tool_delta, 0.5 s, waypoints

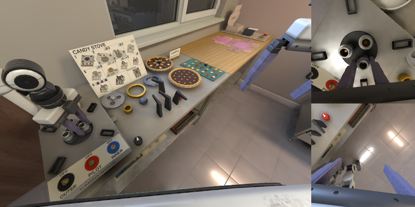R 349 212 238, 0 100 0, 96 0 -27, 128. L -307 402 213, 0 100 0, 7 0 100, 40. Base. Camera 494, 0 76 65, 100 0 0

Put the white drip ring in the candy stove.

R500500500 L502500475500500500510 B500500500
